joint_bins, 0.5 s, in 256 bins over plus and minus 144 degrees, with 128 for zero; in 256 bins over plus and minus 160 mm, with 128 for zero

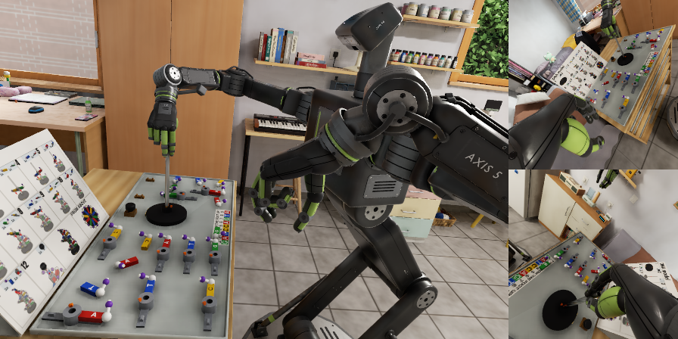R joints 100 54 -94 89 123 -69 -50, 491 -211 222, 0 -1 -100, 15 99 -1, 0, tips 15 41 123, 23 51 124, 6 61 125, -10 40 63, -21 40 57. L joints 99 89 -71 118 112 -79 -12, 363 326 311, 0 0 -100, -70 71 -1, 31, tips 15 -24 125, 24 -70 126, 6 -70 125, -10 -40 66, -21 -39 59. Torso joints 388. Base. Camera 558 697 547, -32 -87 -37, -95 30 11

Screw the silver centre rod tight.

140 132 115 146 99 141 188 0 129 133 126 127 126 127 127 125 127 128 128 125 128 128 126 128 128 128 128 128 128 128 82 128 128 128 128 128 128 128 128 128 128 128 128 128 128 128 128 128 128 128
